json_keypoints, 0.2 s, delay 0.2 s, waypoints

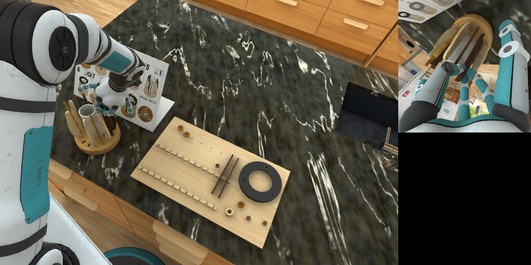R 454 388 204, -29 40 -87, -85 -53 4, 4, tips 0 -10 147, 93 -30 143, 7 8 147, -6 8 147, -93 -30 143. Base. Camera 205 -214 954, 45 32 -83, 66 -75 7
{"arm": {"points": [489.1, 339.3, 308.0, 464.6, 394.0, 203.3, 444.0, 381.0, 204.1], "thumb": [0.0, -10.1, 146.7], "index": [93.5, -30.1, 143.3], "middle": [6.7, 8.0, 147.1], "ring": [-6.2, 8.0, 146.5], "little": [-93.0, -30.1, 143.0]}, "base": [0.0, 0.0, 0.000]}

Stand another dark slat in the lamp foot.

{"arm": {"points": [489.0, 339.3, 302.0, 462.8, 392.8, 197.3, 445.8, 382.2, 198.1], "thumb": [0.0, -3.9, 143.4], "index": [93.4, -30.2, 143.4], "middle": [2.6, 3.5, 143.3], "ring": [-1.5, 3.3, 142.9], "little": [-93.1, -30.2, 142.9]}, "base": [0.2, -0.8, 0.000]}
